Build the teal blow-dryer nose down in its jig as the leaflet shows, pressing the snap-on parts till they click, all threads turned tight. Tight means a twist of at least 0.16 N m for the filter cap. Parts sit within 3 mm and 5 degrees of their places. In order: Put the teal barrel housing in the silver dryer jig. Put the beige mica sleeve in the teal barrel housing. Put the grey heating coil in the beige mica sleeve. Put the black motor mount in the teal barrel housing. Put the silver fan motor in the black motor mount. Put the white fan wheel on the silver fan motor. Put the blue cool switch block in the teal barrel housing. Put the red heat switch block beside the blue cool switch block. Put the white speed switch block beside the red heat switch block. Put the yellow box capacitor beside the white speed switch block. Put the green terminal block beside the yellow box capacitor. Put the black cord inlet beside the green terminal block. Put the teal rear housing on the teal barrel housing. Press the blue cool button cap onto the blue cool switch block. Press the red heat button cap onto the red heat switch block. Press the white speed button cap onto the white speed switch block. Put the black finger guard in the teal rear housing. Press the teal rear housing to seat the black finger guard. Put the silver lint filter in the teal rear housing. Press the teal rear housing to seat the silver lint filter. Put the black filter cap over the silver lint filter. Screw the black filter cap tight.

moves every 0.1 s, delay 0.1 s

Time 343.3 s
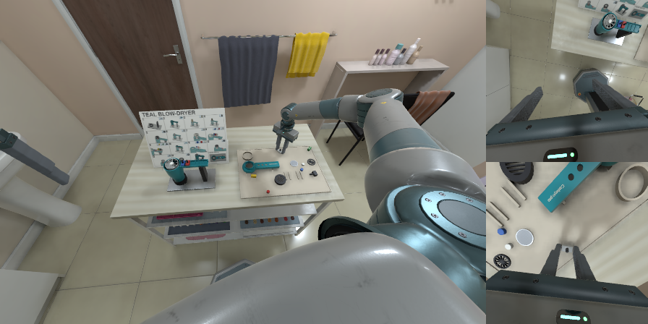C552 R554682411500600500430500571027e599571352 L382580290500600500591500541128e355489212 E476552

hold
R500499499
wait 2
R500492499
R500485499
R497474498
R491467495500501500500
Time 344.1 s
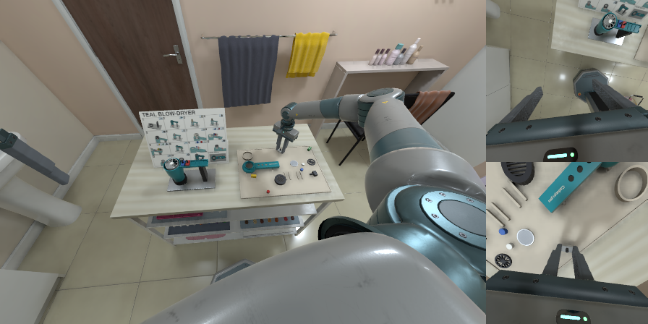C552 R554679410500600500430500571027e600569352 L382580290500600500591500541128e355489212 E476552

R476464489500504500500
R461466482500507500500
R447471477500509500500
R440474474500511500500e475489514
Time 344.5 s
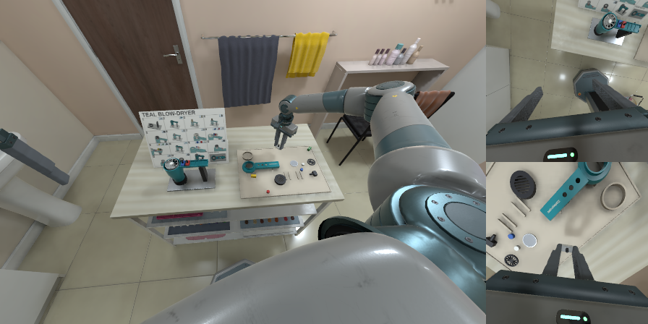C552 R545668407500600500433500575027e600563353 L382580290500600500591500541128e354489213 E476552

R438477473500511500500e472491514
R437477472499511500500e469491514
R438478472499511501500e464494515
R438478472499511501500e461493515
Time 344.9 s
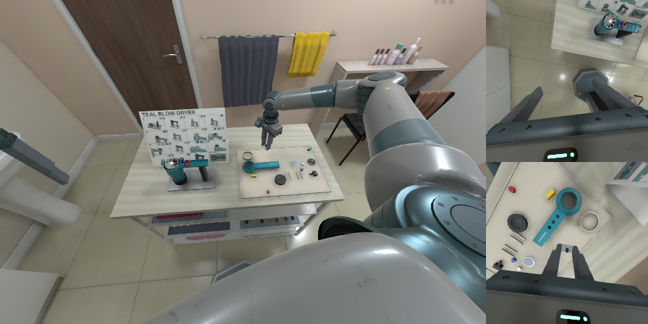C552 R524660398501600500444500583027e590560357 L382580290500600500591500541128e355489212 E476552

R438479473500511500500
R438478473500511500500
R437478473500511500500
R438478472500511501500
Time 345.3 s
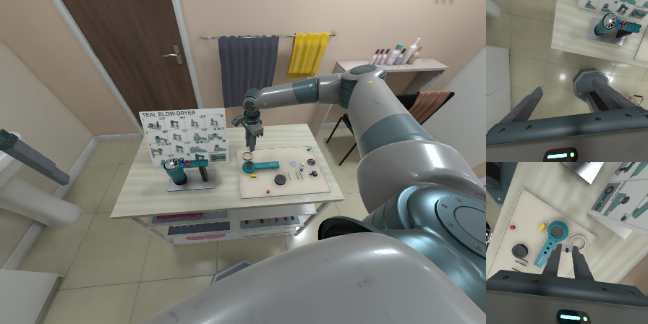C552 R505654390500600500454500589027e580558361 L382580290500600500591500541128e355489213 E476552

R438478472500511501500e450493509
R438477472500511501500e447490508 Le500501503
R438478473500511500500
R438479473500511500500
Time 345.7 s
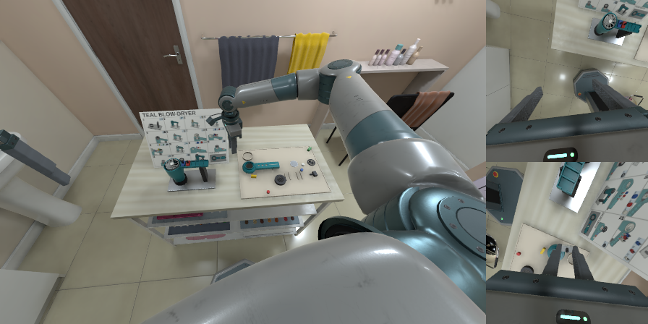C552 R481646380500600500468500595027e559555365 L382580290500600500591500541128e355489213 E476552

R438478473500511500500
R438478472500511501500
R440480473500511501500
R443483474500511501500
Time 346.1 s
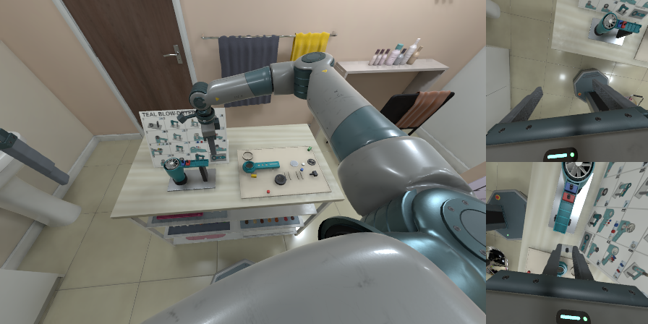C552 R460638371500600500481500598027e540552364 L382580290500600500591500541128e355489212 E476552

R451489478500509501500
R461498482500507500500
R476512489500505500500
R488523494
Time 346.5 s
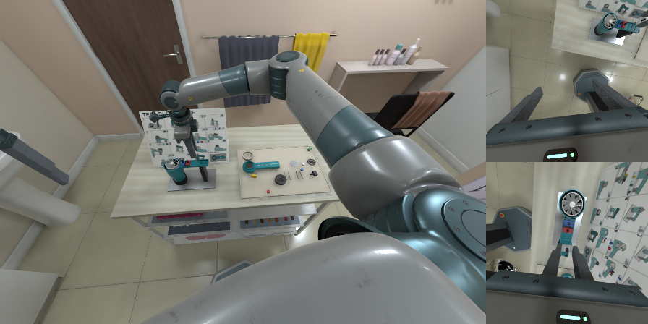C552 R443635364501600500491500600027e526552362 L382580290500600500591500541128e355489213 E476552

R497527498
R501524499501500501500
R502514499
hold
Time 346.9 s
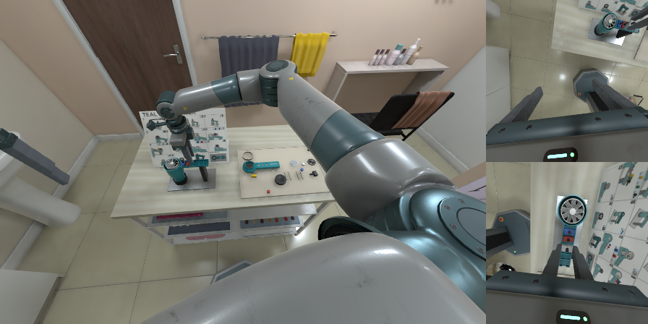C552 R441643363500600500493500600027e524557361 L382580290500600500591500541128e355489212 E476552

R501500499
Re496499499
hold
hold
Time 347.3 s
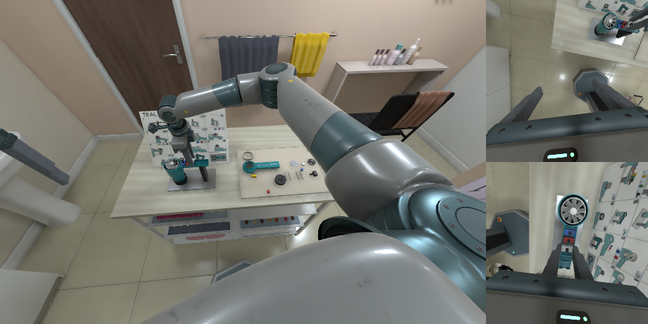C552 R441645363500600500493500600027e524557361 L382580290500600500591500541128e355489213 E476552

hold
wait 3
R502499500
R503499500
hold
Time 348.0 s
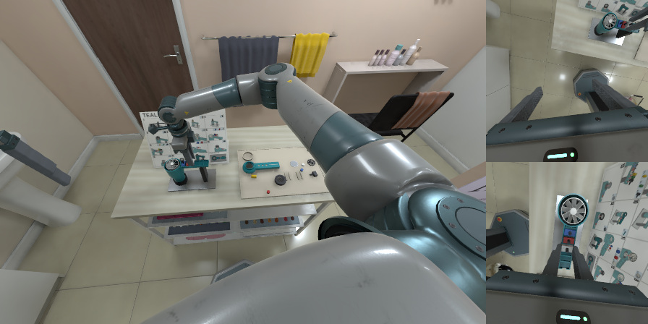C552 R441646363500600500493500600027e524558361 L382581290500600500591500541128e355489213 E476552

hold
R502499500
hold
hold
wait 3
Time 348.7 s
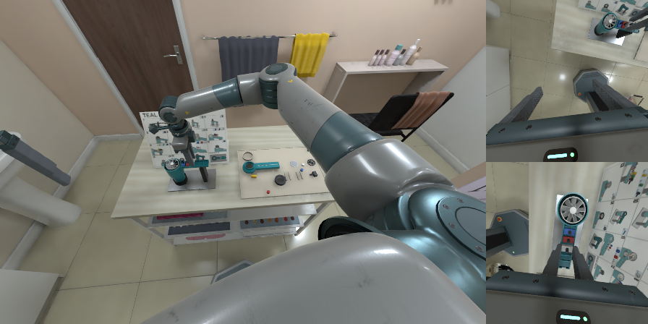C552 R441646363500600500493500600027e524558361 L382581290500600500591500541128e355489213 E476552

R501500499
R501502499
R501505499
R502506500
R502507500
R502506499
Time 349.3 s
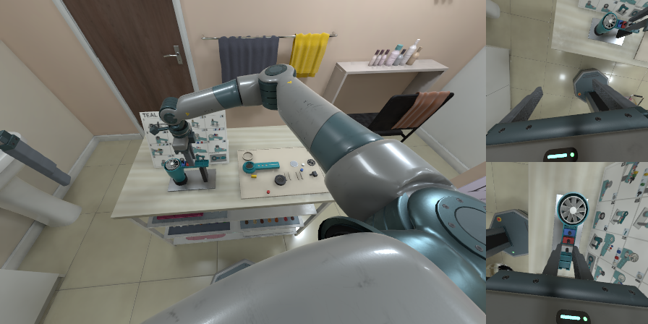C552 R441648363500600500493500600027e524559361 L382581290500600500591500541128e355489213 E476552

R502506499
R501504499500499500500
R501499499500500500500
hold
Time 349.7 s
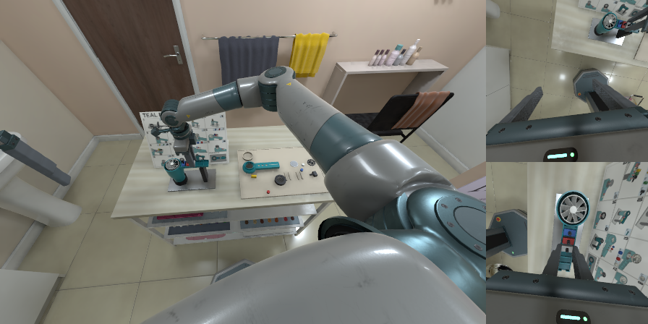C552 R441649363500600500492500600027e524560361 L382581290500600500591500541128e355489213 E476552

hold
hold
hold
hold
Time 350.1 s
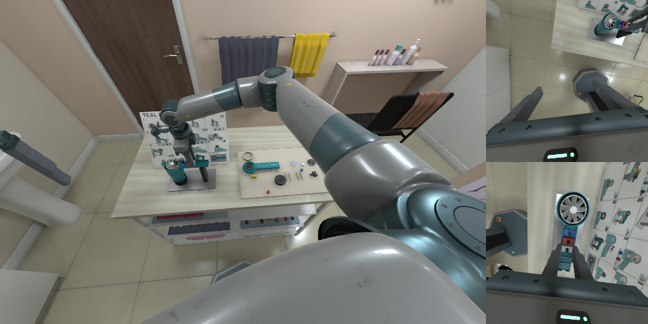C552 R441649363500600500493500600027e524560361 L382581290500600500591500541128e355489213 E476552

R502499499500500500510
R502499500500499500507
hold
hold
R501499499
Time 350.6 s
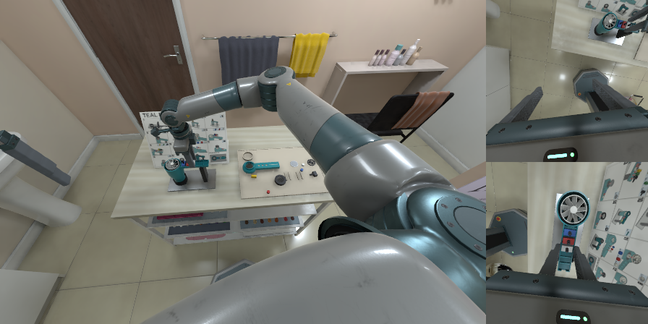C552 R441649363500600500492500600034e524560361 L382581290500600500591500541128e355489213 E476552

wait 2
R501493499
R501486499
R502476499
R503470499500502500500
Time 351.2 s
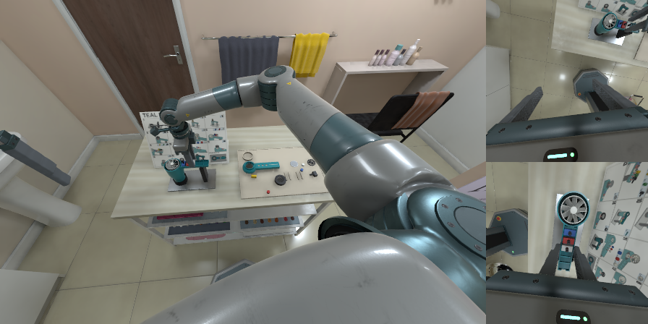C552 R441647363500600500492500600034e524558361 L382581290500600500591500541128e355489213 E476552

R511472500500507500500
R520480501500513500506
R536494501500523500500
R548504501500532500500
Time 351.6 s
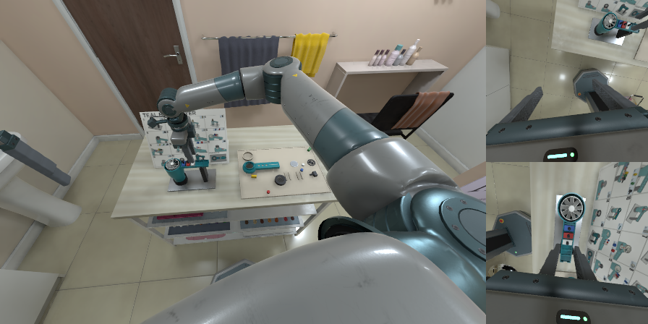C552 R445639363500600500501500600040e530553363 L382581290500600500591500541128e355489213 E476552

R557514502499538500500
R560520501499541500500
R560525501499541500500
R560528501500540500500e552514500
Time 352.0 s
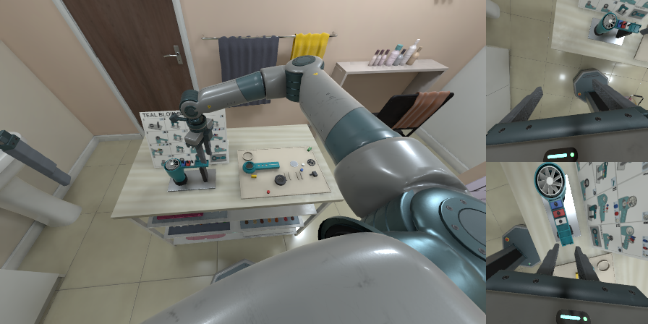C552 R463643364500600500544500590040e549556365 L382581290500600500591500541128e355489213 E476552

R558531501500539500500e550514498
R556533501500538500500
R555535501500538500500
R555535501500538500500
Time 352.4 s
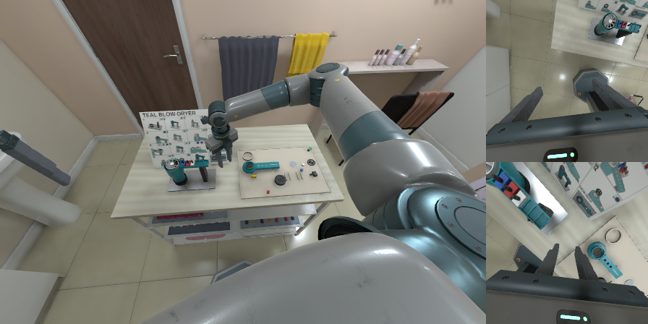C552 R483654365500600500580500560040e566561364 L382580290500600500591500541128e355489213 E476552

R555535501500538500500
R555535501499537499500
R551533500499534500500
R546529501500531500500
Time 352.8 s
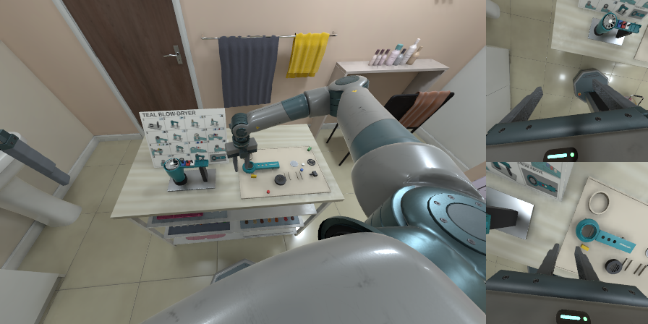C552 R501666365500600500598500519040e582568359 L382580290500600500591500541128e355489213 E476552

R535522500501523500500e526510489
R523515500500516500500e516505493
R512507499500508499500
hold
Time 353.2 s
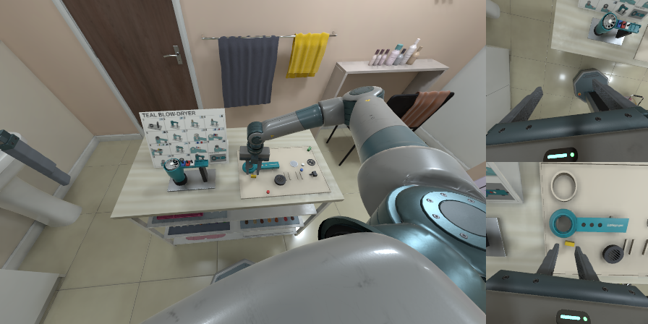C552 R512674366499600500600500492040e590572356 L382581290500600500591500541128e354489213 E476552

hold
R500499499
hold
hold
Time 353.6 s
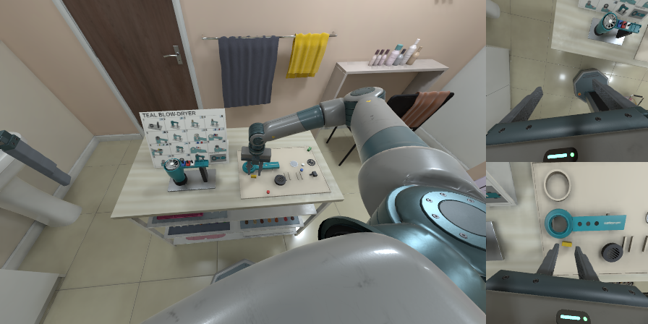C552 R513675366500600500600500491040e590572356 L382581290500600500591500541128e354489213 E476552

hold
hold
R499500499
hold
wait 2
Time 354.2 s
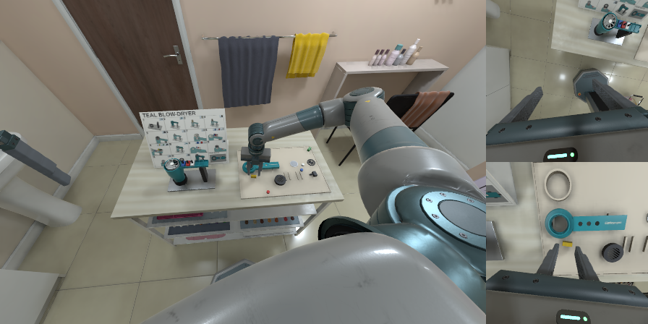C552 R513675366500600500600500491040e589572356 L382581290500600500591500541128e355489213 E476552

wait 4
R501502500
R502506500
R502513500501499501500
R501518499
R501518499
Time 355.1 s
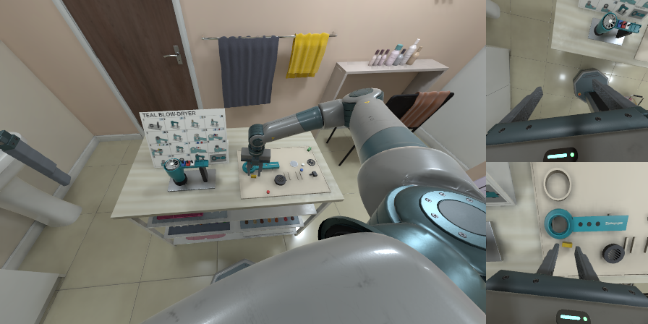C552 R513678366500600500600500491040e589574356 L382581290500600500591500541128e355489213 E476552

R500513499
R501507499
R501503499
hold
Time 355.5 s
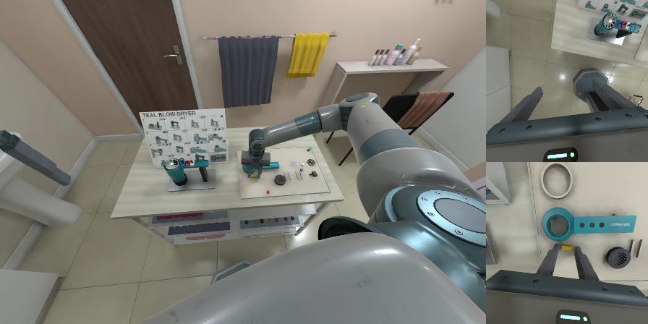C552 R513682366500600500600500492040e589576355 L382581290500600500591500541128e355489213 E476552

hold
hold
R500499500500500500460
hold
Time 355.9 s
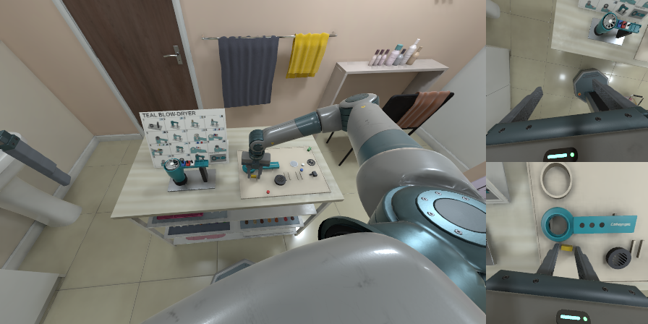C552 R513683366500600500600500492027e589576355 L382581290500600500591500541128e355489213 E476552

hold
hold
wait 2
R501492499
R500485499
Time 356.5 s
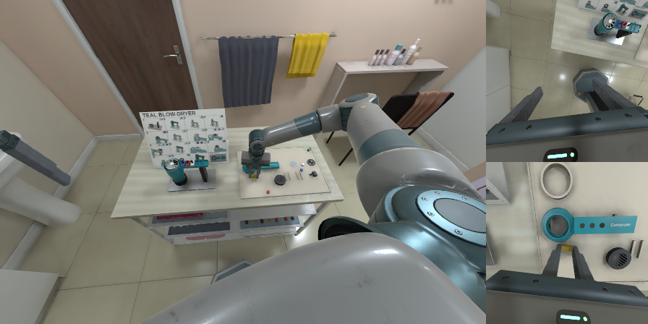C552 R513682366500600500600500492027e589576355 L382581290500600500591500541128e355489213 E476552

R499473499500499500500
R495465498499496500500e500482504
R482459498500486500500e488477509
R467458498500475500500
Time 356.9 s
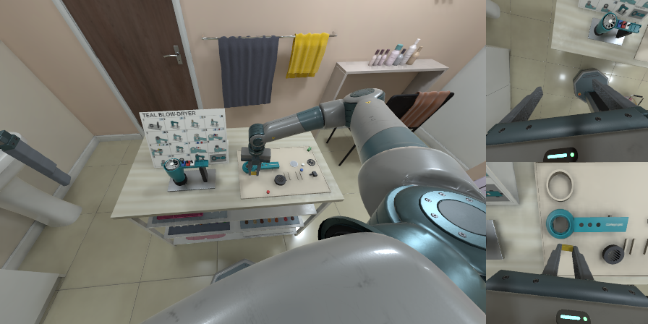C552 R511672366499600500600501497027e589570356 L382581290500600500591500541128e354489213 E476552

R452460497500465499500
R444462497500459499500
R440464497500456500500
R439465497500455500500
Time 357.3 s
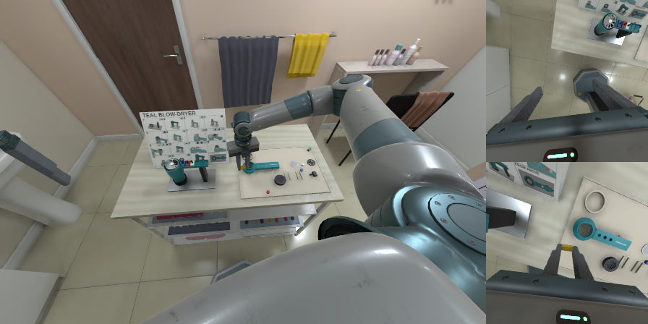C552 R493659365500600500591500541027e574564362 L382581290500600500591500541128e355489213 E476552

R439466497500455500500e443481510
R439465497500454501500e441480507
R439466497500454501500e441481504
R439466497500455501500e442482501
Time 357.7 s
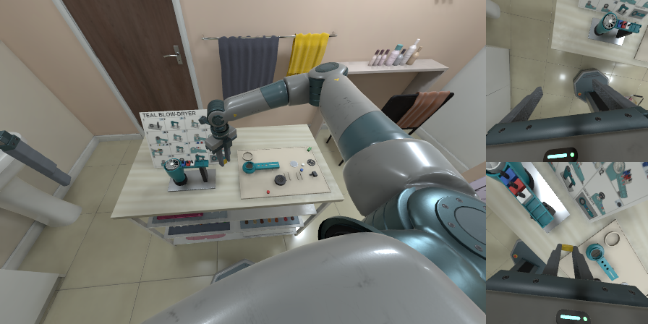C552 R472648365500600500557500582027e555557365 L382581290500600500591500541128e355489213 E476552

R441468497500456500500
R444470497500457500500
R451479497500463501500
R463492497501471501500
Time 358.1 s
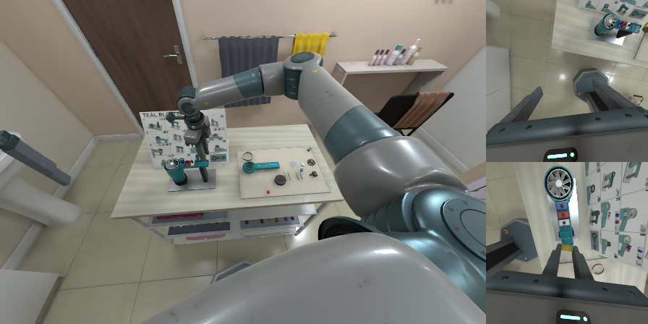C552 R453637364500600499509501600027e536552364 L382581290500600500591500541128e355489213 E476552

R477509498501482501500
R490521499
R498526500500497501500
R501522500500499501500
